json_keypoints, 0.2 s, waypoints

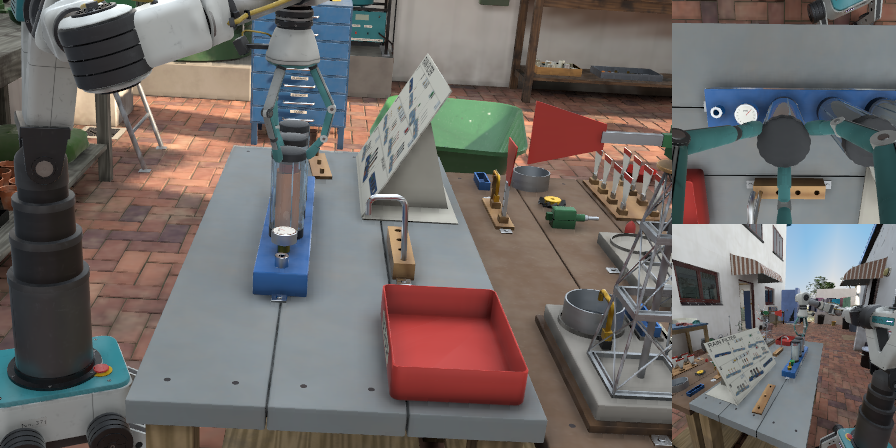R 356 -444 190, 0 0 -100, 80 60 0, 50, tips 0 -31 198, 27 16 199, -27 16 198. Base. Camera -129 -1680 574, 40 85 -36, 91 -40 6
{"arm": {"points": [355.9, -444.2, 310.3, 328.2, -464.9, 190.3, 384.1, -423.1, 190.4], "thumb": [0.0, -31.5, 198.1], "index": [26.8, 16.1, 198.6], "middle": [-26.9, 15.9, 198.4]}, "base": [0.0, 0.0, 0.000]}

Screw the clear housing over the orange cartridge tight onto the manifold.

{"arm": {"points": [356.0, -444.5, 310.2, 328.1, -467.4, 190.1, 384.2, -420.8, 190.3], "thumb": [0.0, -32.5, 198.1], "index": [28.6, 17.5, 198.9], "middle": [-28.5, 17.2, 198.7]}, "base": [0.0, -0.6, 0.000]}
